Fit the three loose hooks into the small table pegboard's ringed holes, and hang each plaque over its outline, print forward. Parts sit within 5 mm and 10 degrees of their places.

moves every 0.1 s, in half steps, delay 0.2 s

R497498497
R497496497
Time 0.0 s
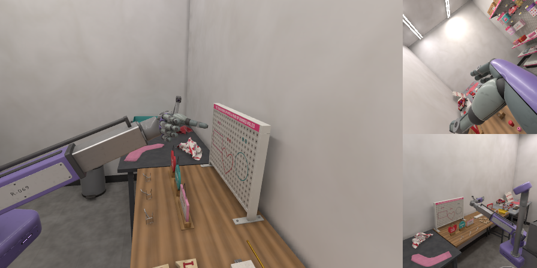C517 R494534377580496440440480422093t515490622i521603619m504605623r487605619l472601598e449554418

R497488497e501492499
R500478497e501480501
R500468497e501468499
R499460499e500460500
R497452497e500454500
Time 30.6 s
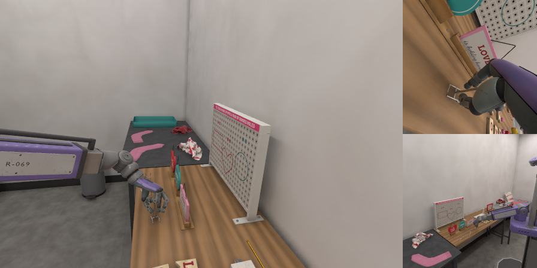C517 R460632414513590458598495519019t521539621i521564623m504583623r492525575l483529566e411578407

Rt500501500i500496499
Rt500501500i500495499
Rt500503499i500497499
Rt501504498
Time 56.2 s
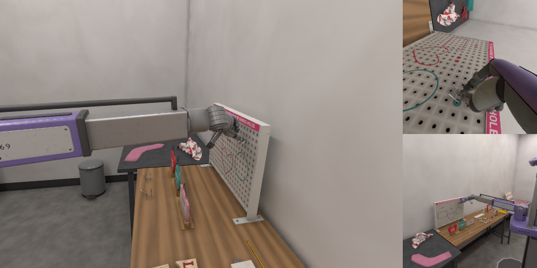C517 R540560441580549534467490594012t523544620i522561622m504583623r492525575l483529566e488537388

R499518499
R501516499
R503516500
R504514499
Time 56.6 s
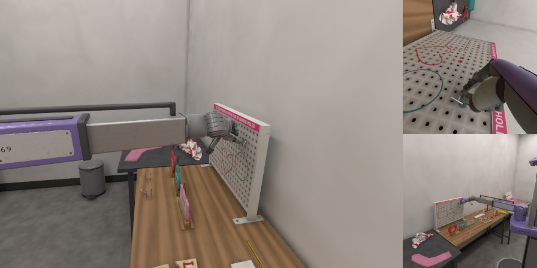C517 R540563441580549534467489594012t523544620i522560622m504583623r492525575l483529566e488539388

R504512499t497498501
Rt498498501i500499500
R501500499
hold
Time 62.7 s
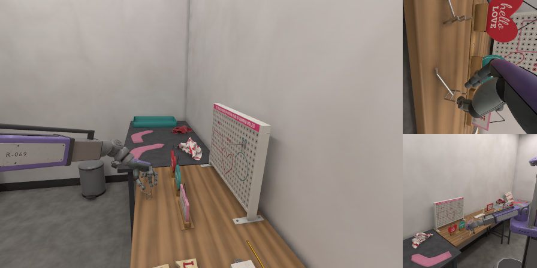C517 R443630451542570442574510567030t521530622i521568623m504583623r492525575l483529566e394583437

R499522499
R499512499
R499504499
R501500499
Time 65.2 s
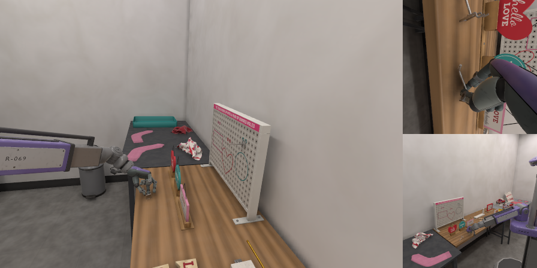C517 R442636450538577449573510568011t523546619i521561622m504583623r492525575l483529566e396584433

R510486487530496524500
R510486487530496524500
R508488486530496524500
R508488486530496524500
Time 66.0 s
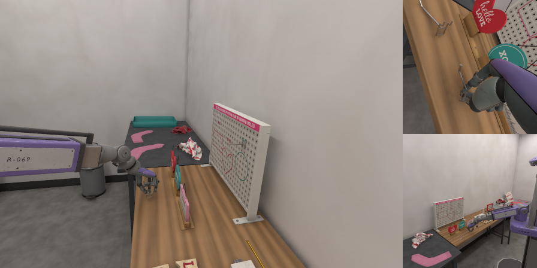C517 R445633446510599487566503575011t523545619i521561622m504583623r492525575l483529566e409575410

R508498486531498525500
R508500486530498524500
R507502487530496524500
R508504489530496524500
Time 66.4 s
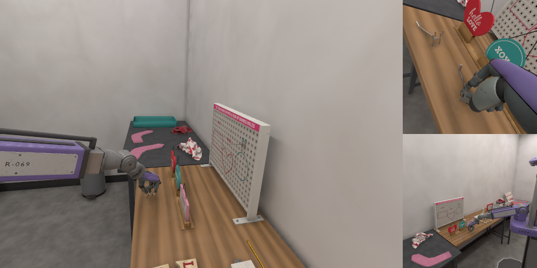C517 R446633445493599508565499576011t523545619i521561622m504583623r492525575l483529566e417576400

R508504489530496524500
R508506489530496524500
R507506490527496521500
R507504493521498516500
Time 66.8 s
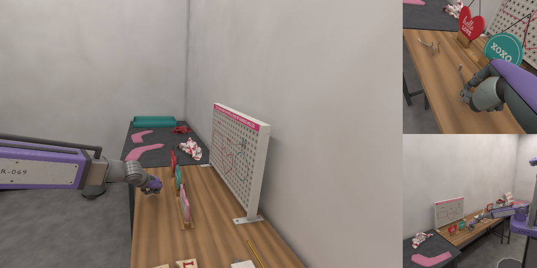C517 R447634443477593527563493577011t523545619i521561622m504583623r492525575l483529566e425581391

R503504494514500511500
R501502496510500507500
hold
hold
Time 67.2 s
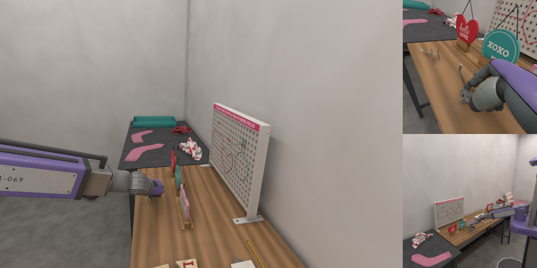C517 R448635443469587538563489577011t523545619i521561622m504583623r492525575l483529566e429586387

hold
hold
hold
R499500499
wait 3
Rt503493501i499502500
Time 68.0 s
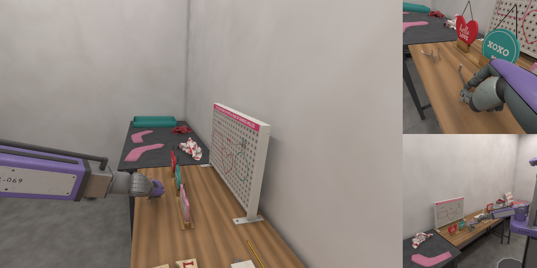C517 R447635443469587538563489577011t523545619i521561622m504583623r492525575l483529566e429586387

Rt504492501
Rt505491502
Rt500492502i500502500
Rt496492502i500502500
Rt495494501
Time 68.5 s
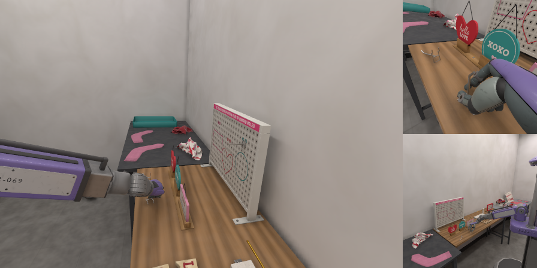C517 R447635443469587538563489577021t527537621i520563622m504583623r492525575l483529566e429586387

Rt496496501i501504501
Ri501504501
hold
Rt499500500i500502500
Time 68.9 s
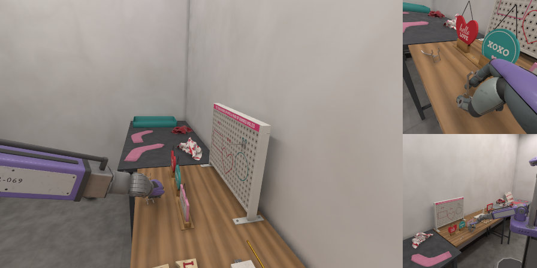C517 R447635443469587538563489577029t522530622i521566623m504583623r492525575l483529566e429586387

Ri500502500
hold
Ri500499500
R499498499496502499500i500499500
R499496499489508494500
R496494499482514490500
R496492499476518487500
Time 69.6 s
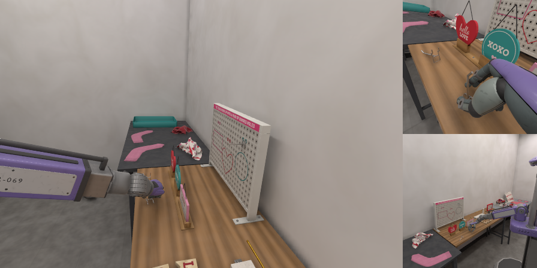C517 R447635443470588537564490576031t521530622i521569623m504583623r492525575l483529566e428585388

R494492500475520486500
R496494501473522484500
R496492501476522484500
R496492501476522484500
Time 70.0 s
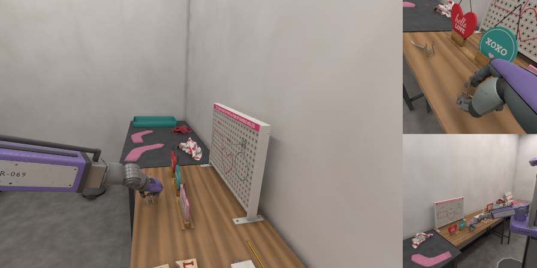C517 R447635442481595524573497569031t521530622i521569623m504583623r492525575l483529566e420579394

R496494501473522484500
R497494500473520484500
R499494501473520484500
R497496500473522484500
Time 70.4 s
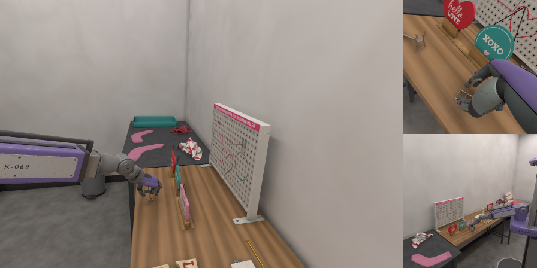C517 R446634443494599509582500557031t521530622i521569623m504583623r492525575l483529566e412576402

R497496500473522484500
R499494501475522486500
R497494503475522486500
R497496503473522484500
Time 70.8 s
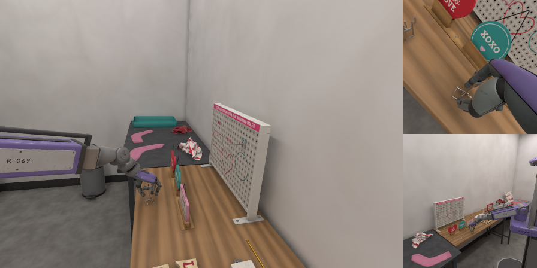C517 R446633442504599490590500545031t521530622i521569623m504583623r492525575l483529566e406575413

R497498503472520486500
R499498501472520486500
R499498501476518487500
R499498501482516490500
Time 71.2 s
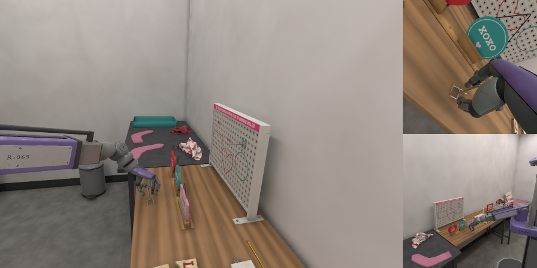C517 R446632442511595471595498531031t521530622i521569623m504583623r492525575l483529566e403577426

R500498500489510494500
R499498499494504497500
R500498497
hold
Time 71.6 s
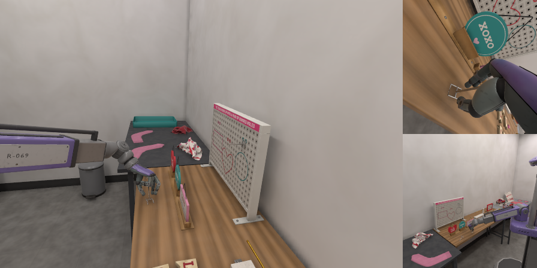C517 R446632443513590459597495522031t521530622i521569623m504583623r492525575l483529566e402579432

hold
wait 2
R500498500
R501500501
hold
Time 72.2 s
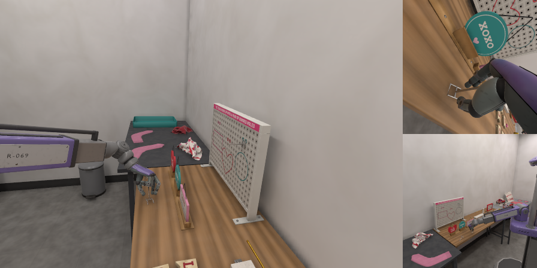C517 R446632442514590459597495522031t521530622i521569623m504583623r492525575l483529566e402579432

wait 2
Rt500508499i501498500
Ri501497500
Rt500508499i501497500
Rt500508498i500495499
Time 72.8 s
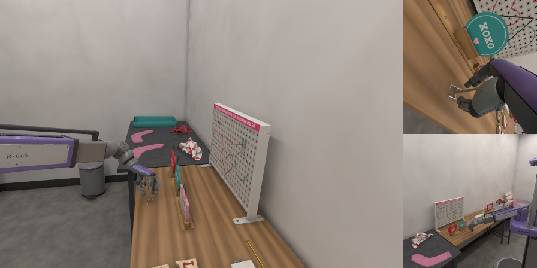C517 R446632443514590459597495522027t521534622i522568623m504583623r492525575l483529566e402579433

Ri499495499
Ri499495499
Ri500497499
Ri500496499
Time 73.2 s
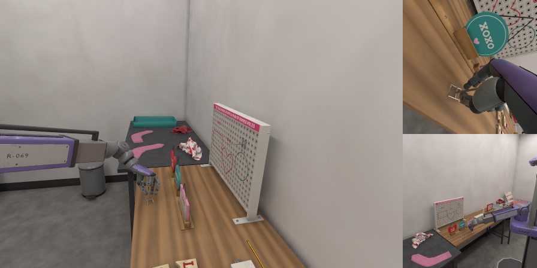C517 R446632443514590459597495522015t521542620i522562622m504583623r492525575l483529566e402579433

Rt501502500
Rt501504500i500498500
Rt501505499i500498500
Rt501506498
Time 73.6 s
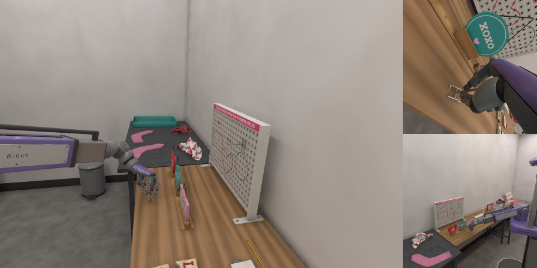C517 R446632443514590459597495522014t521543620i522560622m504583623r492525575l483529566e402579432

Rt501504498i499495499
R500496500t501502499
R500492500t501500499
R500486500
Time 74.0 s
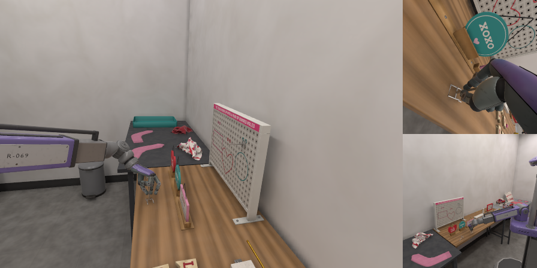C517 R446632443514590459597495522012t522545620i522560622m504583623r492525575l483529566e402579433

R497478500
R497468500
R499458499
R501464499
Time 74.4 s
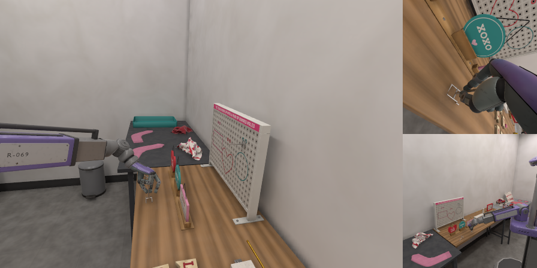C517 R446629443514590459597495522013t523542620i521558622m504583623r492525575l483529566e401575433

R501480499
hold
R500498497
R500498497
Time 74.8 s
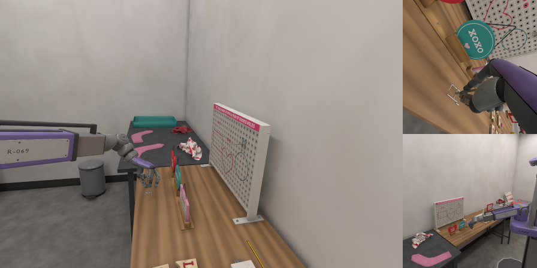C517 R446623443514590459597495522013t523542620i521558622m504583623r492525575l483529566e401572433

hold
hold
hold
R501496499
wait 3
R503488497499492501500
R504474499499484504500
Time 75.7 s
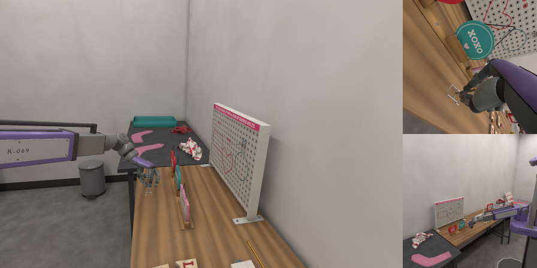C517 R446623444514590459597495522013t523542620i521558622m504583623r492525575l483529566e401571433

R510454499499474507500
R518438501497466508500
R528428506497462508500
R540424508494460508500
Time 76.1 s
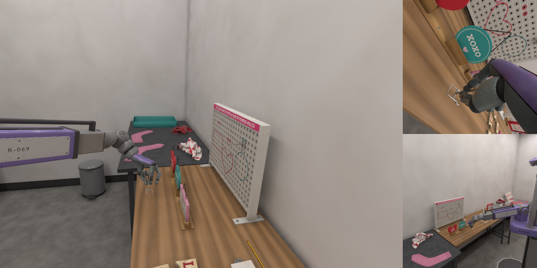C517 R447617444516590459594499535013t523542620i521558622m504583623r492525575l483529566e403564429

R551424511496460507500
R561422513496462504500
R571422514496462501500
R578426515496460501500
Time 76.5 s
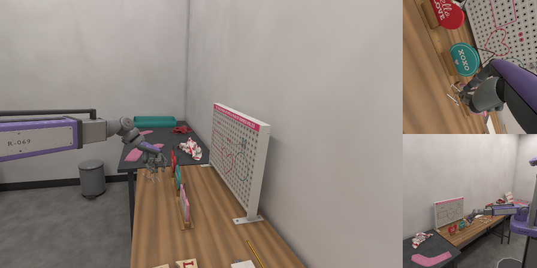C517 R455604446521590461583505556013t523542620i521558622m504583623r492525575l483529566e410553426

R583428515497460500500
R586432515497460497500
R588436517499460496500
R588438517500460494500
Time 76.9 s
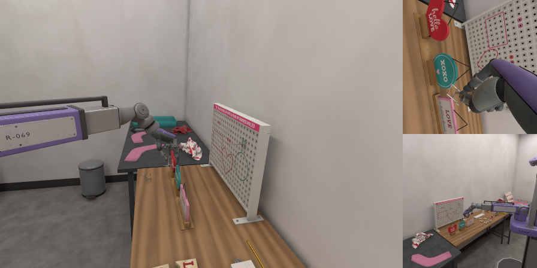C517 R472587450531589466562509578013t523542620i521558622m504583623r492525575l483529566e429538423

R582444517501460493500
R579448517504460493500
R576452520506462492500
R574454520507462490500
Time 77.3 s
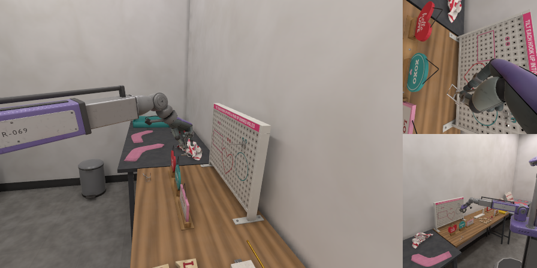C517 R490575454542588476537507592013t523542620i521558622m504583623r492525575l483529566e446529421

R571456523508460492500
R568458523508460492500
R567458521508462492500
R564460518508464492500
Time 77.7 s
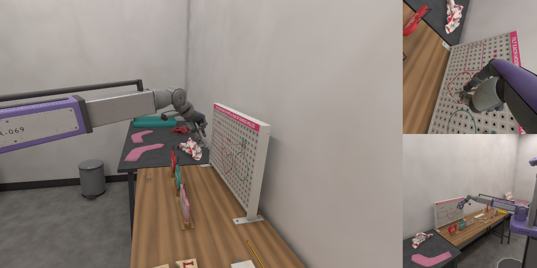C517 R506566460551586493511502599013t523542620i521558622m504583623r492525575l483529566e463523419

R555464515508468494500
R547472510506474494500
R533480504504480496500
R521486501503488497500
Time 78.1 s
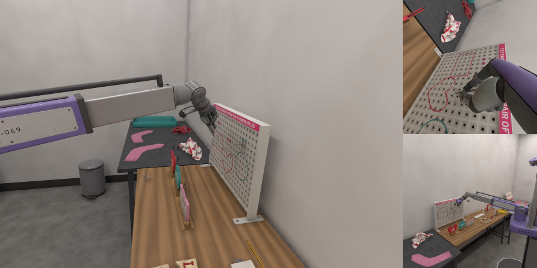C517 R517559464554584508490497599013t523542620i521558622m504583623r492525575l483529566e475520418

R508490500501494499500
hold
hold
hold
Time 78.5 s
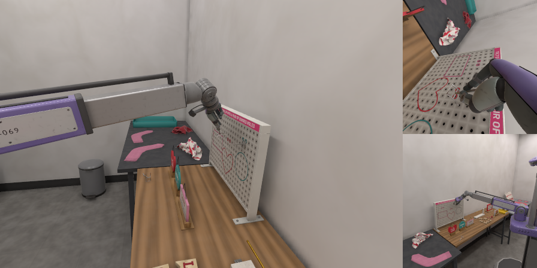C517 R522556465555582515479496598013t523542620i521558622m504583623r492525575l483529566e482518417

hold
hold
R497498497
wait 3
B501503500
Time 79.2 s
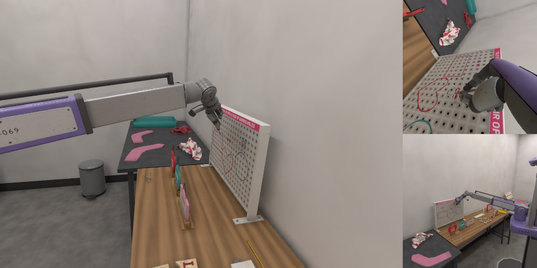C517 R522556465555582515479496598013t523542620i521558622m504583623r492525575l483529566e482518417

B505513500
B510526500
B514539500
B518550500
B520557499
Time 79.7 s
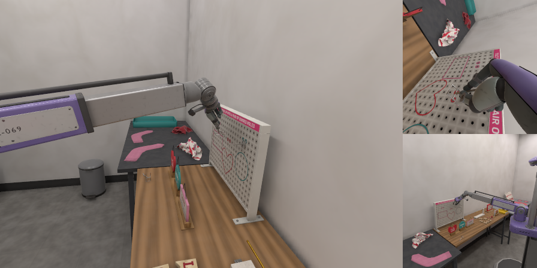C517 R520556472555582516479495598013t523542620i521558622m504583623r492525575l483529566e479518427

B521558499
B521557500
B519552500
B516544500
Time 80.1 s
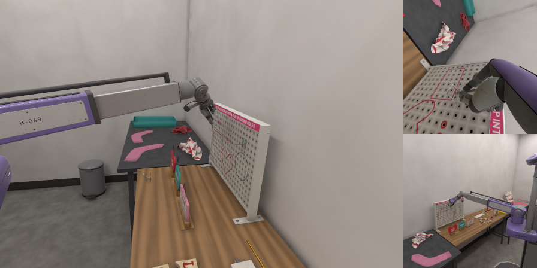C517 R513557496555582515480496598013t523542620i521558622m504583623r492525575l483529566e473518451

B511532500
B507519500
hold
hold
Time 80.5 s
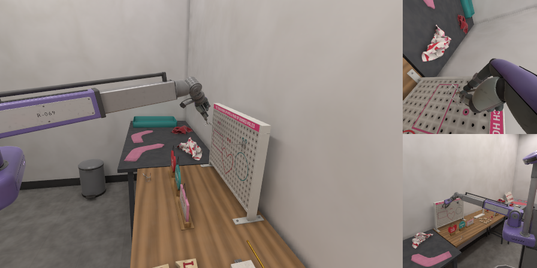C517 R508557514555582515480496598013t523542620i521558622m504583623r492525575l483529566e468518465

hold
hold
hold
hold
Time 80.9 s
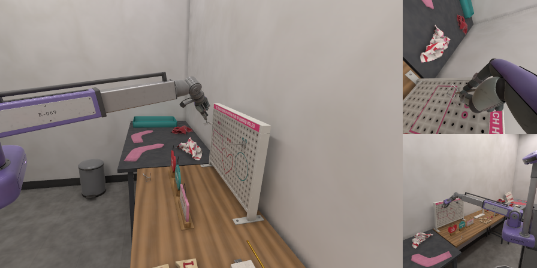C517 R508556513555582515480496598013t523542620i521558622m504583623r492525575l483529566e468518466

hold
R525496497499496499500
R548494497500492497500
R554494497500492497500
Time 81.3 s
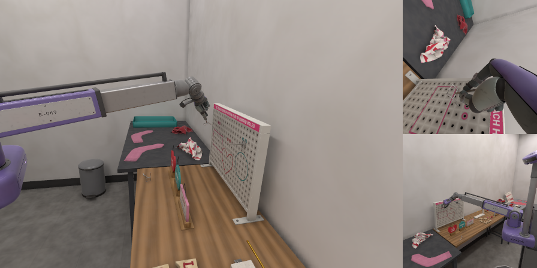C517 R508556514555582515479496598013t523542620i521558622m504583623r492525575l483529566e470518466

R537494497
R521492499500498500500
R511492500
hold
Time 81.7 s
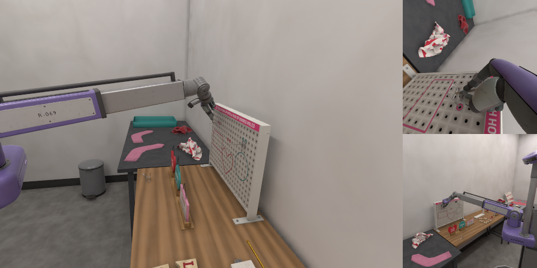C517 R518556514555581517475496597013t523542620i521558622m504583623r492525575l483529566e479517466

hold
R500498497
hold
hold
hold
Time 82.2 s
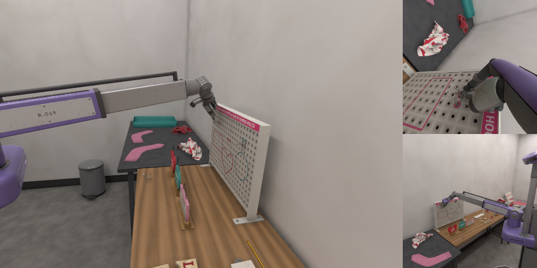C517 R519555514555582517475496597013t523542620i521558622m504583623r492525575l483529566e480517466

R503498500500500497500
R506498500500500494500
R504500499503500486500
R499502499506500477500
R493506496508500469500
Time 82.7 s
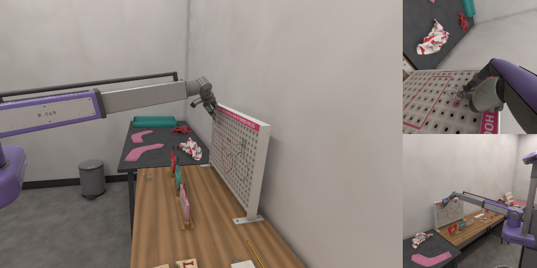C517 R520555514559579518475497597013t523542620i521558622m504583623r492525575l483529566e479518466

R490508496511500466500
R489510494511500466500
R489512494510500465500
R490512496507500470500
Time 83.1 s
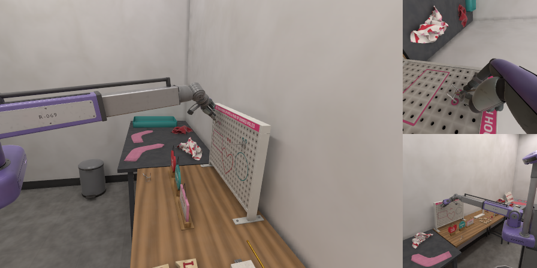C517 R519557514575563522474497597013t523542620i521558622m504583623r492525575l483529566e470526463

R493512496506500477500
R496516496504500487500
R496516496
R496518496
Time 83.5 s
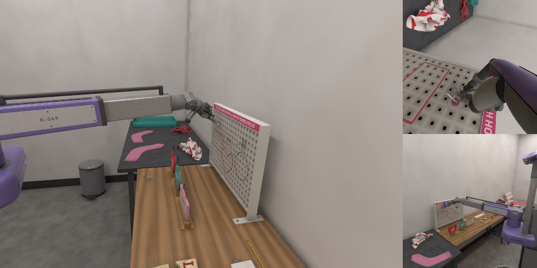C517 R518560514584549525473497596013t523542620i521558622m504583623r492525575l483529566e464534462

R499518496
R501520499
R503518500
R504516499
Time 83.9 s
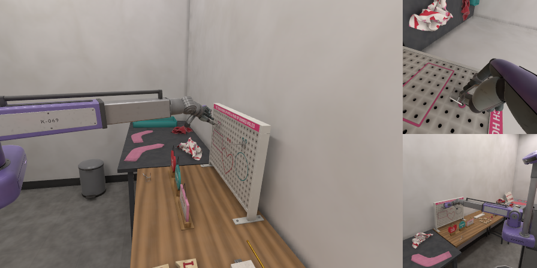C517 R518564514584548525473497596013t523542620i521558622m504583623r492525575l483529566e464538461

R504514499
R503508497
hold
Rt498500501
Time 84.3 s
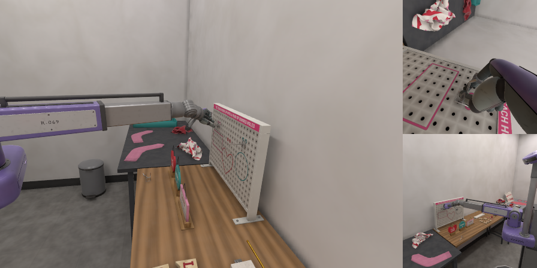C517 R519567514584548525473497596012t523543620i521557622m504583623r492525575l483529566e465540462

Rt498500501i500498500
hold
Rt499500500
hold
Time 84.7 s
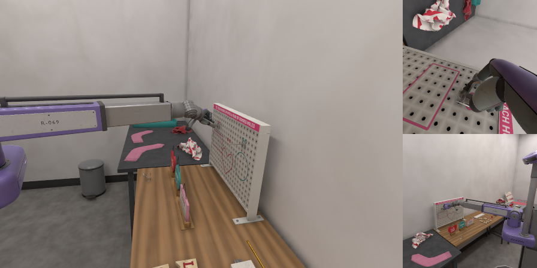C517 R519567514584548525473497596011t522543621i521555621m504583623r492525575l483529566e465541462

R500496497
hold
hold
hold
